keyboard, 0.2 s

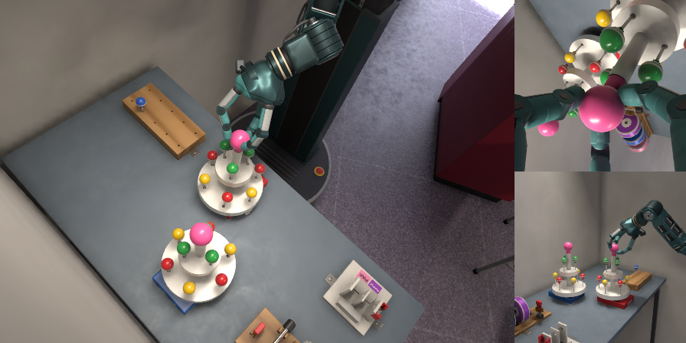R 65 649 424, -26 80 -54, 97 19 -17, 33, tips 0 -24 151, 23 13 151, -21 12 151. Camera 913, 14 87 47, 99 -15 0

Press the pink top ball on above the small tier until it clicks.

> x10 thumb 0 -33 19 index 40 23 31 middle -37 21 30
